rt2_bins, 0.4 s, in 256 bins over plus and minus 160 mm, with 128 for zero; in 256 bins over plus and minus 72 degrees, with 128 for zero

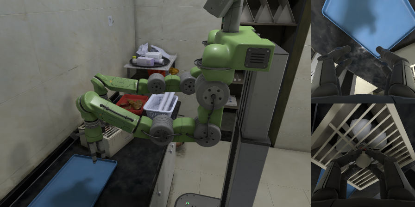R 654 -51 140, -5 -1 -100, -83 -56 4, 6, tips 21 -9 144, 18 13 145, -18 9 145, -18 -10 145. L 538 269 176, 0 0 -100, 66 -75 0, 60, tips 18 38 146, 18 -38 146, -18 -38 146, -18 37 146. Base. Camera 95 934 788, 23 -87 -43, -97 -25 0

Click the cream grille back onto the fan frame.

0 128 128 128 128 128 128 96 127 99 132 128 164 134 128 165 134 128 93 135 128 128 128 128 128 128 134 128 128 128 128 128 128 128 128 128 128 128 128 128 128 128
